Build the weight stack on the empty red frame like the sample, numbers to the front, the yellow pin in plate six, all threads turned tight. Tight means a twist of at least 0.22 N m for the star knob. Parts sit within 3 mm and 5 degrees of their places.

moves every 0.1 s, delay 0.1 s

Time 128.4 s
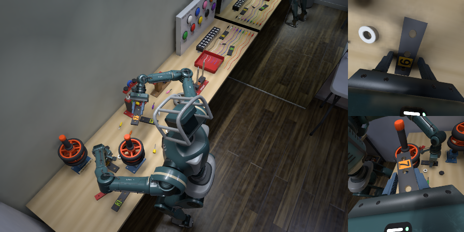C554 R440801467486554417402501517044e518786537 L384879419500600501448501415066e413794356

hold
L500500500500500500463
hold
L501501500
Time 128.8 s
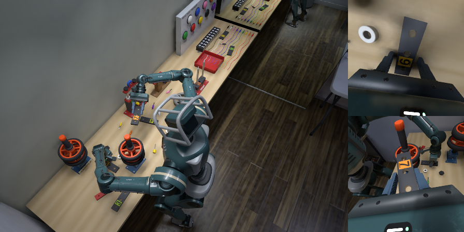C554 R440800467486554417402501517044e518786537 L384879419500600501448501415054e413794356

hold
L500500500500500500460
L500500499500500500490
L500499499500500500490
L500492499500500500490
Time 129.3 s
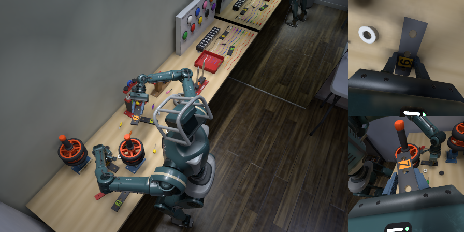C554 R440800467486554417402501517044e518786537 L384879419500600501448501415044e413794356

L500483499
L499474498
L499469494500499500500
L497472485499493500500
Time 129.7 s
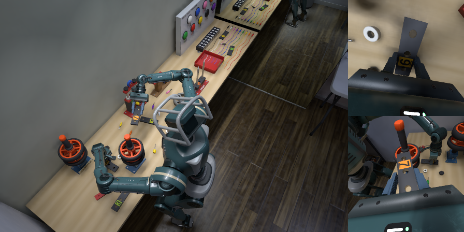C554 R440800467486554417402501517044e518786537 L384872418500600502448501414044e413789352

L496479479500486500500e500484480
L496485476500481500500e501487478
L495487475500477500500e502490477
L495490475500475500500e502491480
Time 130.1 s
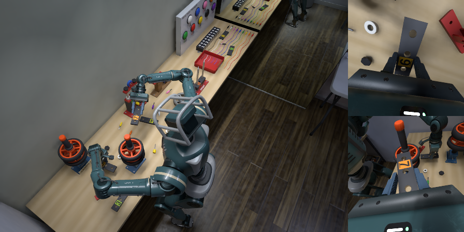C554 R440800467486554417402501517044e518786537 L382864410500600501465501406044e413785345

L494491477500476500500
L493492478500476500500
L493494478499476499500
L492495479499476500500
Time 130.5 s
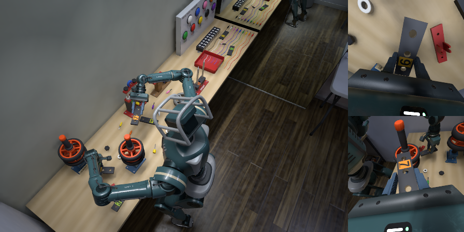C554 R440800467486554417402501517044e518786537 L379861398499600501507501400044e415782335

L491496480500476500500
L491497480500476500500
L490498480500475500500e503496490
L489499482500476500500
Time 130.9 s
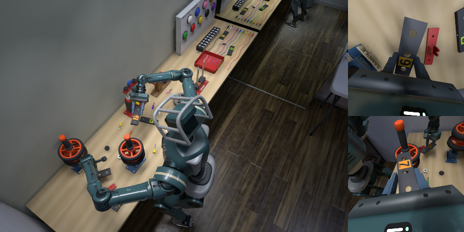C554 R440800467486554417402501517044e518786537 L376860390499600500539501408044e416781330

L488500483500476500500
L488502483500476500500
L487503484500476500500
L486504485500476500500
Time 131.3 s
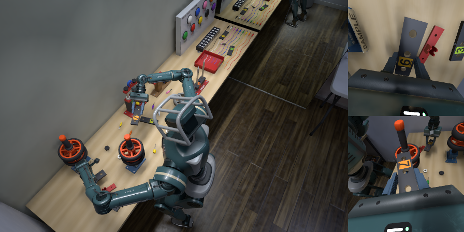C554 R440800467486554417402501517044e518786537 L370861381499600500573501432044e417782327

L484505486500476500500
L484506487500476500500e498503505
L484507488500476500500e499503505
R501498500499499501500 L482508488500476500500e498507507
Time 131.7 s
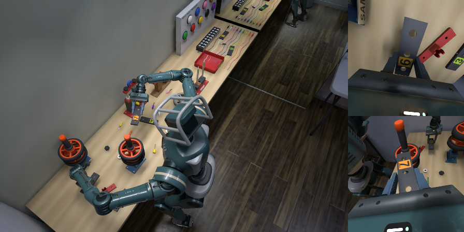C554 R440800467486554417402501517044e518786537 L363865375499600499593500464044e416784329

R500498500 L482509490501476500500e497509509
L482510491500477500500
L482510491500478500500
L485509493500482500500
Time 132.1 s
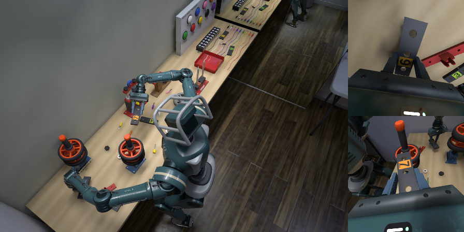C554 R440800467487553417401501516044e517786537 L356869370500600499600500496044e415788333

L487507495500486501500
L490505497500490501500
L493503498500493500500
hold
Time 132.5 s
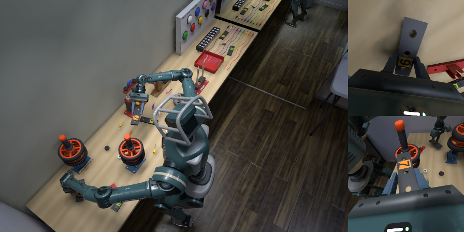C554 R440800467487553417401501516044e517786537 L350873368500600499598500519044e414793338

hold
L500498499501500501500
L500498499
R501499500
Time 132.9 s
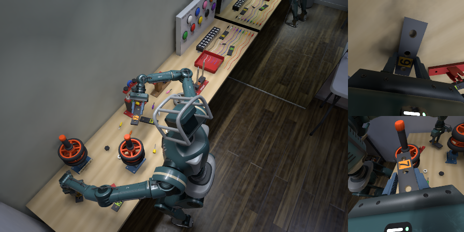C554 R440800467487553417401501516044e517786537 L349874368500600499598500522044e414794339

hold
L500500501
L500503501
L501504501
